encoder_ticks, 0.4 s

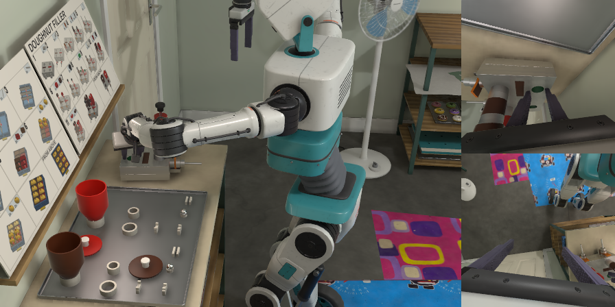R joints -13 130 25 109 -51 84 -150, 381 -336 297, 0 0 -100, 0 100 0, 128. L joints 91 48 -110 94 95 -31 -8, 585 137 77, 40 -50 -77, 78 63 0, 38. Torso joints 355. Base. Camera -351 1618 1128, 31 -79 -52, -93 -37 1
1898,3528,2327,3287,1468,3002,344,128,3078,2592,799,3120,3126,1696,1955,38,355,0,0,2048

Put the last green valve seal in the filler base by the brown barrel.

1898,3528,2327,3288,1468,3002,345,128,3108,2630,798,3162,3121,1661,1993,32,355,0,0,2048
